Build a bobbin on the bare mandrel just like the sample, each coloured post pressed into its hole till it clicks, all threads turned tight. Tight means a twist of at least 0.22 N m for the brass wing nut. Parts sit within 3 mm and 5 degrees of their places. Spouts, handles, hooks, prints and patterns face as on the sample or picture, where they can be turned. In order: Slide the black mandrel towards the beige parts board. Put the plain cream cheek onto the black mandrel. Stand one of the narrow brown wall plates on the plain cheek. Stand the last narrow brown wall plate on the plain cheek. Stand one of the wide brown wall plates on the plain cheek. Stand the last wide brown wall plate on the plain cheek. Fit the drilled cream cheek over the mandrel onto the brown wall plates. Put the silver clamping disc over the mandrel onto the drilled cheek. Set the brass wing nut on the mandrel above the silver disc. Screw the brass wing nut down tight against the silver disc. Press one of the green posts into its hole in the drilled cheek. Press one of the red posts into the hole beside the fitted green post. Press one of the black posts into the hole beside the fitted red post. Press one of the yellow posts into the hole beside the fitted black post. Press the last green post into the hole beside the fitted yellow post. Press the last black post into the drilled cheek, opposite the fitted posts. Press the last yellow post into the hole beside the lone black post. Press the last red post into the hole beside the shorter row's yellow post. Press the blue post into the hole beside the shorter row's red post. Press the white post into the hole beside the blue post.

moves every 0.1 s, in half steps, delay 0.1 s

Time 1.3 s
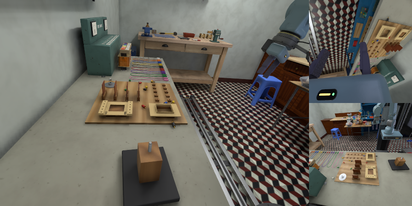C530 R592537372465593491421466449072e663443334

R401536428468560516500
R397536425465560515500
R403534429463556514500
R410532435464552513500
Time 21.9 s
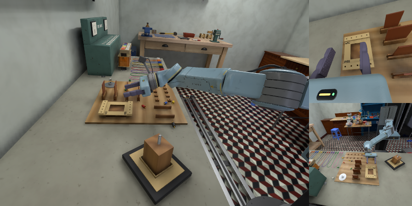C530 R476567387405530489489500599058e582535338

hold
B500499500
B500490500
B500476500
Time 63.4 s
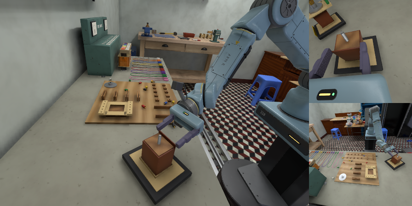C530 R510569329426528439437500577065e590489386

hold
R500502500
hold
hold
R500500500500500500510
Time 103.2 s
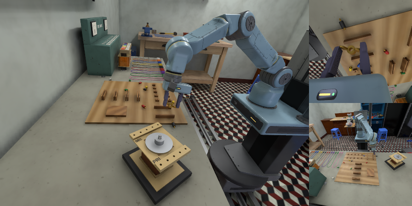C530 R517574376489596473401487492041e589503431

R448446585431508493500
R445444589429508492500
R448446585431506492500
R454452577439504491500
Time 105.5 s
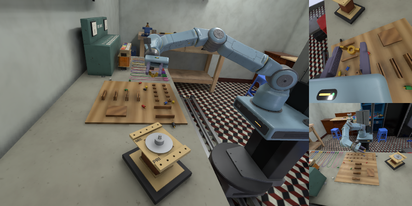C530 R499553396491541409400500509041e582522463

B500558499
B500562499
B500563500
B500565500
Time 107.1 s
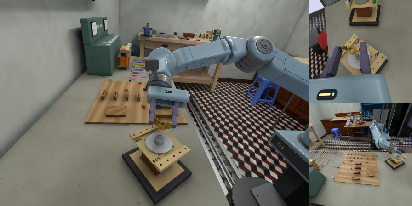C530 R505553317491541409400500510041e588522384

hold
R500502500
R500510500
R500520500
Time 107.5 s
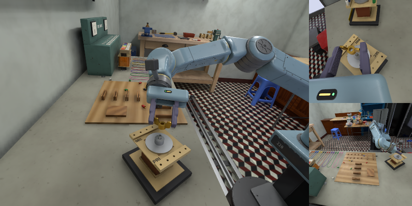C530 R505554318491541409400500510041e588523384

R501524502
R503520501
R502510499
hold
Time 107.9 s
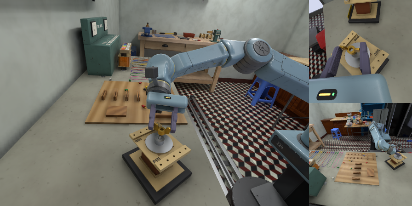C530 R505558318491541409400500510041e588524385

R500500500
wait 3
R499500503
hold
hold
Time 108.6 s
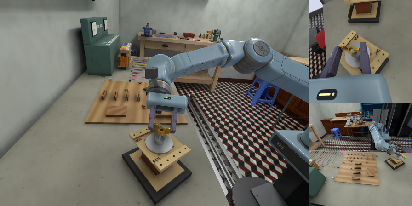C530 R505558318491541409400500510041e588524385

R500498500
hold
hold
R500504500
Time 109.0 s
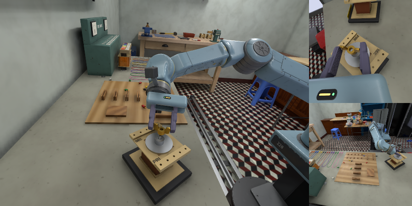C530 R505558318491541409400500510041e588524385

R497508499
R496510500499500498500
R497508499
R500508500
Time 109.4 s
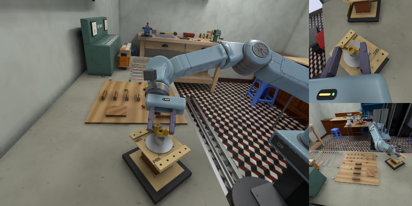C530 R504560318491541409400500510041e587526384

R500508500
R501510502
R500508500
R500500500
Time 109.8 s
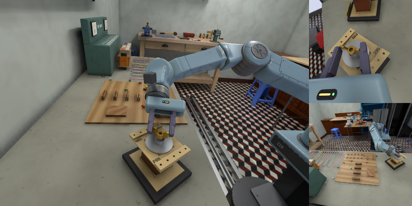C530 R505561318491540409400500510041e587527384

R498500501
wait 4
R499500503500500500510
R499500503500500500509
hold
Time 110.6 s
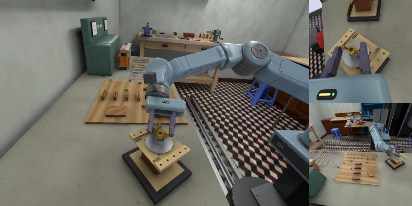C530 R505561318491541409400500510042e587527384

hold
hold
R498498501
R494500500
hold
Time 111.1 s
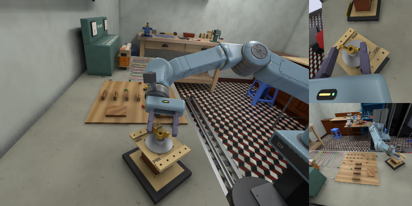C530 R504561318491541409400500510050e587527384

hold
hold
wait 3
R499498498
hold
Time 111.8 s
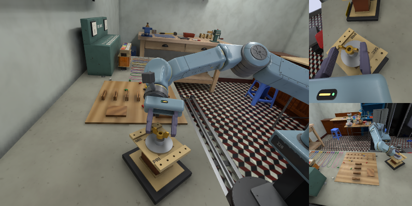C530 R504561318491541409400500510050e586527384

hold
hold
R503486501508498504500
R503472503516496509500
R508470504536490521500
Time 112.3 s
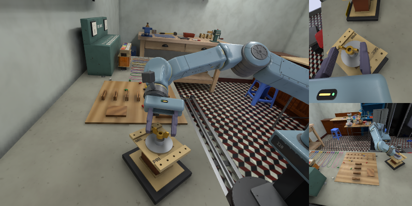C530 R504560318492543410400499509050e587526383

R511480507556482530500
R516486509566474533500
R518498515569470532500
R519504516575466530500
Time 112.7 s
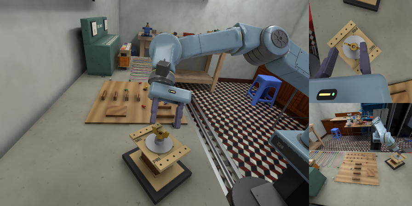C530 R506555319491570430403479492050e590513374

R523506515575464523500
R518508513568464517500
R514508514562466511500
R509506512547474506500
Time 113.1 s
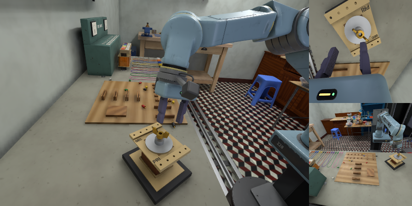C530 R510556323488595473415476453050e595502360

R505504507533482503500
R503504503518492502500
hold
R501502502502500499500
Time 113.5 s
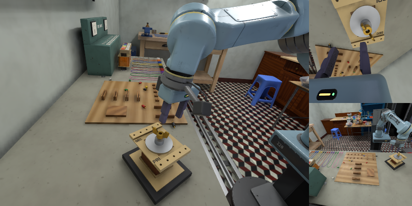C530 R512557324486599496423487437050e596500352

hold
hold
hold
hold
R512516487e505494509
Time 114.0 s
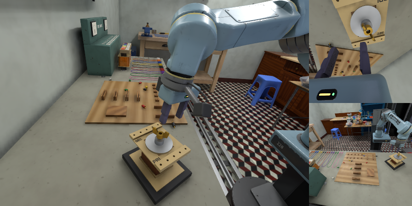C530 R512557324487599497423488437050e596500351

R524530474500498500500
R518522468501486502500
R504506464503474501500
R488500468504470500500
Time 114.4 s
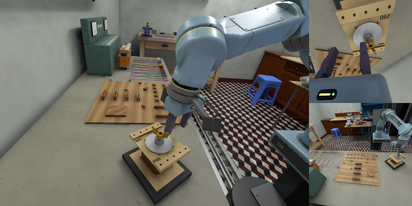C530 R515561319486599497428488431050e597499352

R473500474504468500500
R464500483503466501500
R460502502504468500500
R466502519505468502500
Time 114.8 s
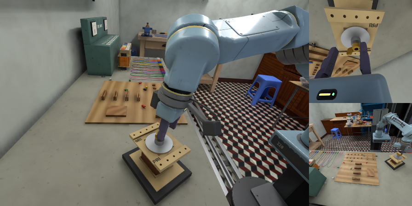C530 R510561315487599497447490416050e593506347

R475502531505468502500
R493500539503470501500
R508500538503470501500
R522500530505470502500
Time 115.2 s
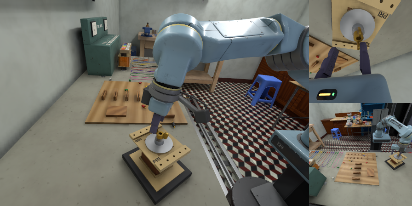C530 R506562321487599496469492405050e590511348

R533500520505468502500
R535498498504468500500
R532500482504470500500
R520500469504468500500
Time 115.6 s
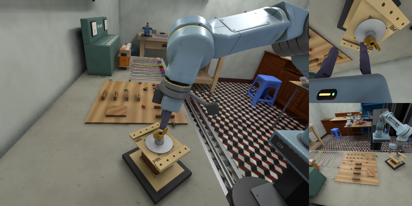C530 R512562323486599497493496400050e594502355

R508500463504468500500
R490500461504470500500
R477500466504468500500
R466502483504468500500
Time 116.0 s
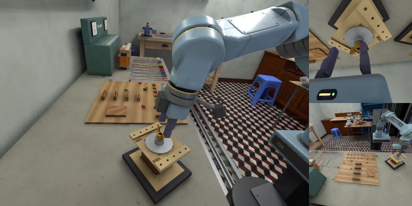C530 R512561316486599497517500401050e594503352

R461500498503468501500
R465500515503470501500
R474502529505470502500
R490500536505468502500
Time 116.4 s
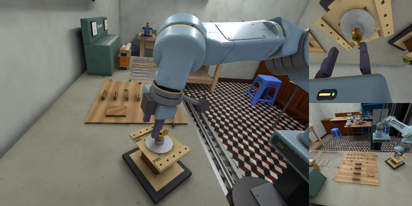C530 R505562317487599497540502409050e589513346

R504500539504468500500
R521500533504470500500
R532500518505470502500e520454548
R537500501504470500500
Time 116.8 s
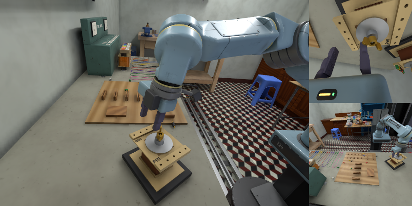C530 R507562324486599497561506421050e590510352

R534500483504468500500
R522500468504468500500
R511500462504468500500
R494500460503468501500
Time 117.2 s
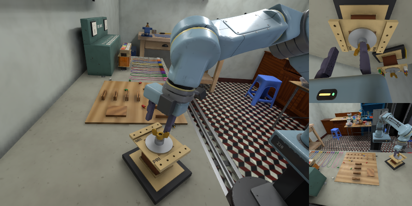C530 R513562320486599497578509438050e593504357

R480500463503468501500
R466500476504468500500
R461502493504468500500
R465502515503468501500
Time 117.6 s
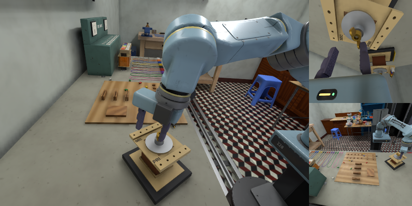C530 R508562314486599497591511460050e590510349

R474502527503470501500
R488500536505470502500
R504500535505468502500
R520498531504468500500
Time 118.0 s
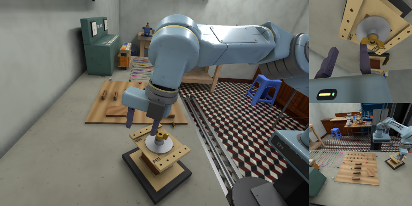C530 R504562319486599497598513483050e587516348

R531500520504470500500
R537500501504470500500
R536500487504468500500
R526500471504468500500
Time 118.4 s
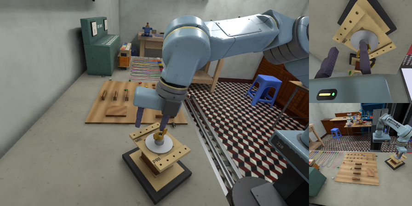C530 R510562322486599497599514507050e591508357

R513500461504468500500
R499500458503468501500
R484500461503468501500
R469500480504470500500
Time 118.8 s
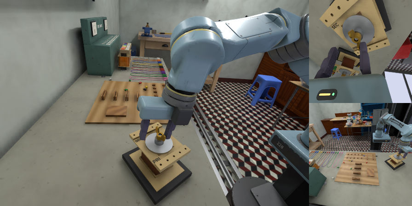C530 R512562315486599497594514532050e592506354

R463502492504470500500
R465502509504468500500
R475502524504468500500
R489500534503468503500
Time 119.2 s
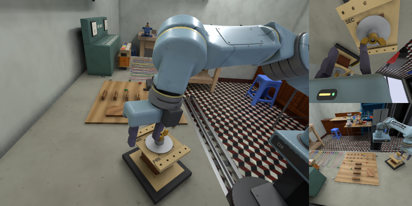C530 R505562314487599497583513554050e588516346

R502500540505470502500
R517500534504468500500
R531502520504470500500e516460556
R538500509503482501500
